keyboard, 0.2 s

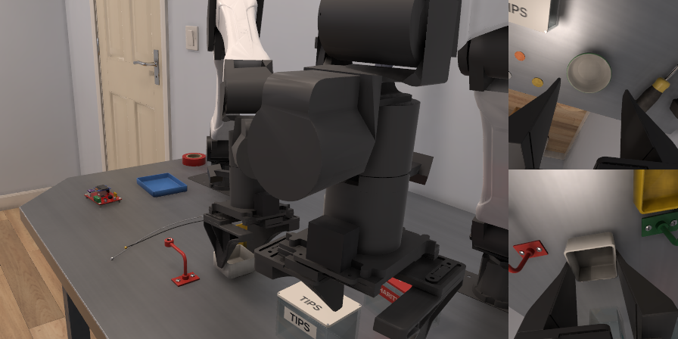R -20 343 632, 4 99 -15, 83 5 56, 50. L 113 243 345, -1 100 -1, 73 0 -68, 75. Camera 367, 1 31 95, 100 -3 0

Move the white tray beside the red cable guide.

R> d1 r16 s4 k1 x4
